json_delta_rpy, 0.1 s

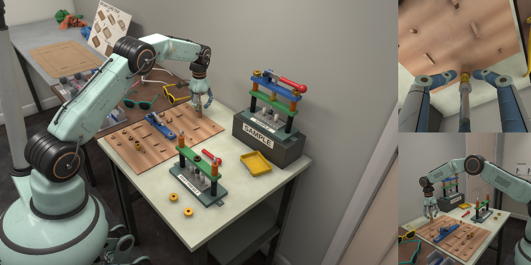R 605 145 60, 1 0 -100, 87 50 1, 36, tips 0 -26 146, 23 13 146, -23 13 146. Base. Camera -127 -754 813, 50 61 -61, 78 -63 0

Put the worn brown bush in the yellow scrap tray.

{"arm": {"position": {"x": 0.0, "y": 0.0, "z": 7.8}, "grip": 0.26}}
